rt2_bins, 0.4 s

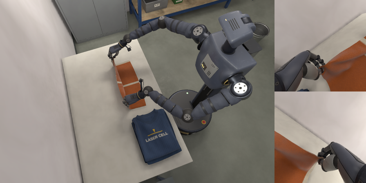R 661 -516 929, 34 8 -94, 94 2 34, 0, tips 13 47 121, 22 55 125, 3 56 124, -12 50 122, -28 52 109. L 672 -84 918, 27 -11 -96, -96 8 -28, 1, tips 17 -43 122, 28 -58 125, 4 -60 126, -12 -51 122, -28 -54 109. Base. Camera 731 415 2113, -12 -42 -90, -94 35 -4

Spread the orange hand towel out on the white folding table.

0 100 128 118 128 98 128 255 128 128 128 128 128 128 128 128 128 128 128 128 128 128 128 103 129 120 126 114 126 255 128 128 128 128 128 128 128 128 128 128 128 128 128 128 128 128 128 128
